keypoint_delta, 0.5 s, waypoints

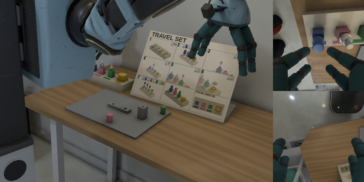R 200 212 674, 0 100 0, -69 0 73, 112, tips 19 -66 131, 19 66 131, -19 66 131, -19 -66 131. L -190 473 1450, -19 96 -23, 76 0 -65, 28, tips 18 22 131, 19 -22 131, -19 -22 131, -19 22 131. Base. Camera 1350, 2 41 91, 100 -6 0

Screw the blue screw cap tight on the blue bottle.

R500500500 L479500502588501548568500436i500500500m500500500r500500500 B500500500
